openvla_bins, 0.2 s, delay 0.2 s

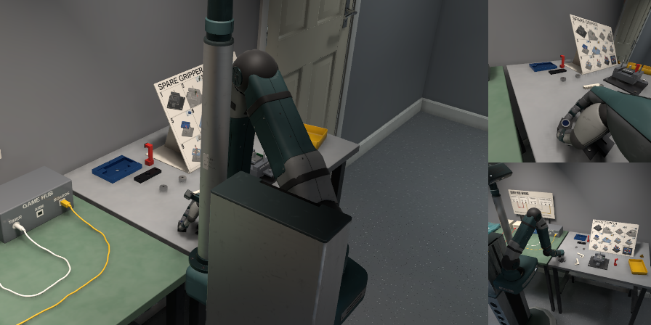R -166 164 1724, -61 67 41, 6 -48 87, 9, tips 16 29 124, 16 63 125, 7 44 71. Base. Camera 1017, 6 -87 -49

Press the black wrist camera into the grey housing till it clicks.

128 119 123 128 128 128 0 128 128 128 128 128 128 128 128 127 128 128 128
